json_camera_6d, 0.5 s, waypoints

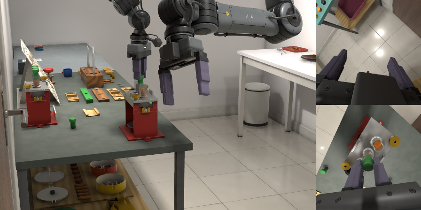R -67 -110 1765, 1 96 27, -48 24 -84, 25. L 62 -23 1063, 9 97 -21, -72 21 66, 94. Base. Camera 593, 0 -96 -27
{"right": {"position": [-0.067, -0.110, 1.765], "rotation": [0.877, 0.123, -0.465, -0.481, 0.236, -0.844], "gripper": 0.025}, "left": {"position": [0.062, -0.023, 1.063], "rotation": [-0.686, -0.091, -0.722, -0.722, 0.208, 0.660], "gripper": 0.094}, "base": [0.000, 0.000, 0.000]}

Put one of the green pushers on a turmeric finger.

{"right": {"position": [-0.067, -0.110, 1.765], "rotation": [0.877, 0.123, -0.465, -0.481, 0.235, -0.845], "gripper": 0.036}, "left": {"position": [0.062, -0.023, 1.063], "rotation": [-0.686, -0.091, -0.722, -0.722, 0.208, 0.660], "gripper": 0.094}, "base": [0.000, 0.000, 0.000]}
